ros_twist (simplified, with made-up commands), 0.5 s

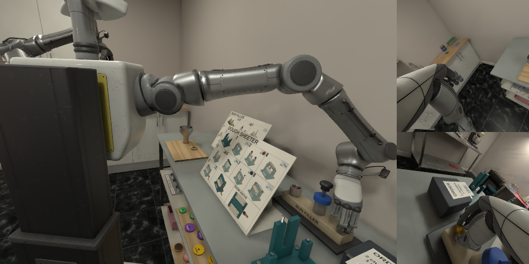R -7 -814 69, 0 0 -100, -84 54 0, 17, tips 16 34 133, 26 67 135, 6 67 134, -11 44 65. L 592 247 522, 0 0 -100, -100 0 0, 104, tips 9 10 133, 25 -112 135, 7 -113 135, -11 -113 131. Base. Camera -494 -376 491, 96 6 -29, 7 -100 4

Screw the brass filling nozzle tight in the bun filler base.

right_twist: {linear: {x: -0.002, y: -0.001, z: 0.000}, angular: {x: 0.00, y: 0.01, z: -1.67}}
right_gripper: {position: 0.003}
right_thumb: {thumb_x: -0.002, thumb_y: -0.016, thumb_z: 0.008}
right_index: {index_x: 0.001, index_y: 0.006, index_z: 0.003}
right_middle: {middle_x: 0.001, middle_y: 0.008, middle_z: 0.004}
right_ring: {ring_x: 0.000, ring_y: 0.002, ring_z: -0.006}
left_twist: {linear: {x: -0.001, y: 0.000, z: 0.001}, angular: {x: 0.00, y: 0.00, z: 0.00}}
left_gripper: {position: 0.104}
left_thumb: {thumb_x: 0.000, thumb_y: 0.000, thumb_z: 0.000}
left_index: {index_x: 0.000, index_y: 0.000, index_z: 0.000}
left_middle: {middle_x: 0.000, middle_y: 0.000, middle_z: 0.000}
left_ring: {ring_x: 0.000, ring_y: 0.000, ring_z: 0.000}
cmd_vel: {linear: {x: 0.000, y: 0.000}, angular: {z: 0.002}}
